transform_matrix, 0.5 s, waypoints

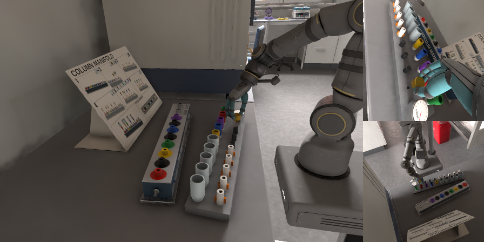R 319 -113 69, 0 0 -100, 80 60 0, 21, tips 12 20 105, 20 54 106, 5 53 105. Base. Camera 333 674 431, 20 -87 -44, -98 -21 -4
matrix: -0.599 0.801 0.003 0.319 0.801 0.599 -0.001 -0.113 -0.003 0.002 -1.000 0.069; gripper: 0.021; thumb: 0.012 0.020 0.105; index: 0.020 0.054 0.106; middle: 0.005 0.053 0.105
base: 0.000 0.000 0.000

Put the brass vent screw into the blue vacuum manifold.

matrix: -0.816 0.578 0.002 0.387 0.578 0.816 0.001 -0.118 -0.001 0.002 -1.000 0.134; gripper: 0.006; thumb: 0.015 0.038 0.100; index: 0.019 0.045 0.103; middle: 0.005 0.047 0.102
